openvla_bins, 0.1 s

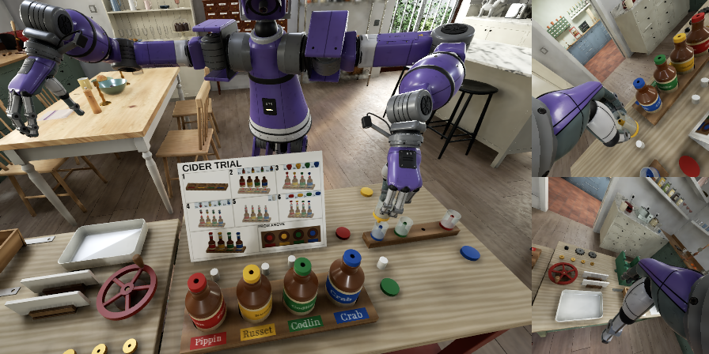R -509 -137 577, 3 78 62, -36 59 -72, 96, tips 15 -12 123, 21 106 124, 4 106 125, -13 107 122. L 285 64 561, 3 78 62, 19 -61 77, 29, tips 15 -24 124, 25 -67 125, 7 -68 125, -10 -43 56. Base. Camera 643, -4 -78 -62

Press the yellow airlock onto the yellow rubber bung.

128 128 128 128 128 128 255 128 128 128 128 128 128 128 128 128 128 128 128 108 129 120 128 128 128 36 128 128 128 128 128 128 128 128 128 128 128 128 128 128 128
